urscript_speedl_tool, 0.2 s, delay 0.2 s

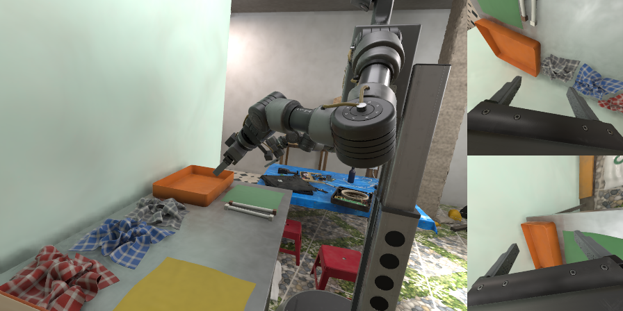R 170 284 1328, -71 64 29, 61 77 -19, 110. L -15 207 806, -48 71 51, -38 35 -85, 91. Base. Camera 452, 2 21 98, 100 -8 0

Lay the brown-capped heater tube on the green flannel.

speedl(in_tool([0.000, 0.000, 0.000, 0.00, 0.00, 0.00]), a=5) # right
rq_move(0) # right
speedl(in_tool([0.124, -0.112, 0.128, -0.27, 0.48, -0.01]), a=5) # left
rq_move(74) # left
set_base([0.000, 0.000, 0.00])
